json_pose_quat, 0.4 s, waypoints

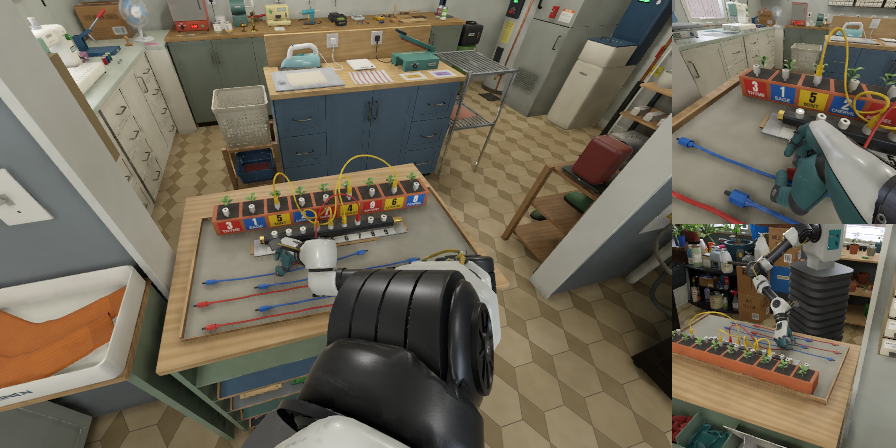R 381 -463 33, 45 32 -84, 58 -81 0, 11, tips 17 28 106, 17 65 108, 6 43 74, -10 41 65, -22 40 59. Base. Head -66 45. Camera 23 -80 704, 28 -64 -71, -92 -40 0
{"arm": {"position": [0.381, -0.463, 0.033], "rotation": [0.085, -0.913, -0.293, -0.272], "gripper": 0.011, "thumb": [0.017, 0.028, 0.106], "index": [0.017, 0.065, 0.108], "middle": [0.006, 0.043, 0.074], "ring": [-0.010, 0.041, 0.065], "little": [-0.022, 0.040, 0.059]}, "base": [0.000, 0.000, 0.000], "head": [-1.157, 0.785]}

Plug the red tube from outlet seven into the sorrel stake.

{"arm": {"position": [0.382, -0.463, 0.051], "thumb": [0.017, 0.028, 0.107], "index": [0.017, 0.065, 0.107], "middle": [0.007, 0.043, 0.073], "ring": [-0.010, 0.040, 0.066]}}
